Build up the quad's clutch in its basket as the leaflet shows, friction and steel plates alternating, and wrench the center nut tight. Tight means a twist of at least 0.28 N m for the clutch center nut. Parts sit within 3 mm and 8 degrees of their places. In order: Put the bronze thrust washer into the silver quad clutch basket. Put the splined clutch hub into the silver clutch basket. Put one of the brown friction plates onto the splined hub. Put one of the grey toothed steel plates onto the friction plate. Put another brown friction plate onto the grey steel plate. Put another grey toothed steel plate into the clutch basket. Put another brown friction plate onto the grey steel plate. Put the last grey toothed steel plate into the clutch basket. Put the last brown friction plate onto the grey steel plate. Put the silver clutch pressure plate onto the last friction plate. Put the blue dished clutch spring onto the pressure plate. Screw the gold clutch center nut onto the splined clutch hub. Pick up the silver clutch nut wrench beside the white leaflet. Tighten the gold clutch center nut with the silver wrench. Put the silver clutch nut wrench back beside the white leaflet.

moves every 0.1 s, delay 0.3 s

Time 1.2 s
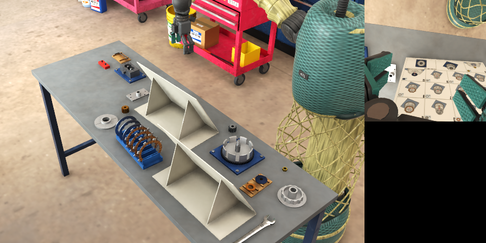C538 R500745712500600500546500411112e557680818

hold
B500500505
B500500517
R500500499 B500500532
R500500497 B500500547
R500500496 B500500558
B500500565
R501499498 B500500567
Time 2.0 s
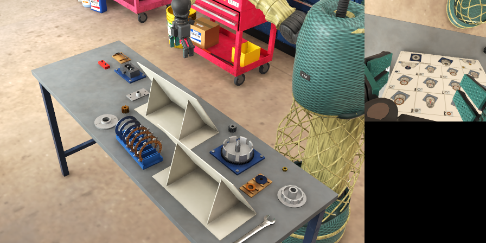C538 R499745695500600500554500416112e545680806

B500500565
B500500559
B500500549
R501499501 B500500534
R501499502 B500500518
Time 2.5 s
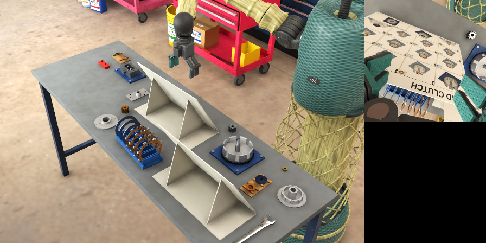C538 R502745654500600500571500430112e525679776

hold
R500500503
R500500501
hold
hold
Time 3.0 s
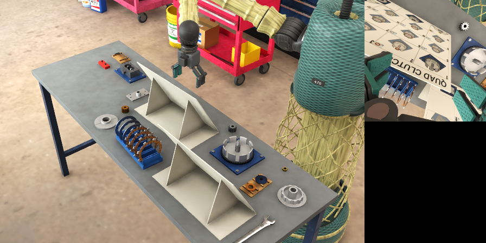C538 R506745639500600500577500436112e517679758

hold
R501499500
R504497499
R508495498
R517496496
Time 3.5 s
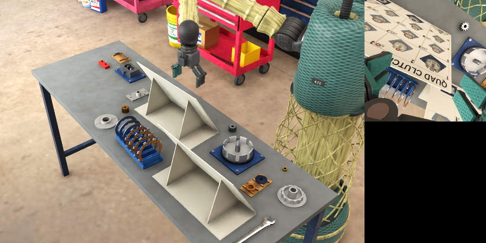C538 R506745639500600500577500436112e517680758

R526498492
R534503485500497500500
R539508477500494500500e499484475
R541515468500487500500e496483462
R541522461500481500460e495482451
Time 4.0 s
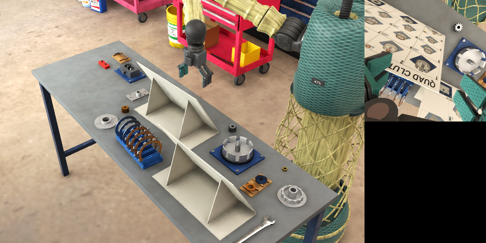C538 R517744635500600500578500438112e518674755

R538527457500477499460e495484444
R535529454500476499460e495490440
R531531453499476499460e496495438
R529533452499476499469e496501437
R526533451499476499500e498506436
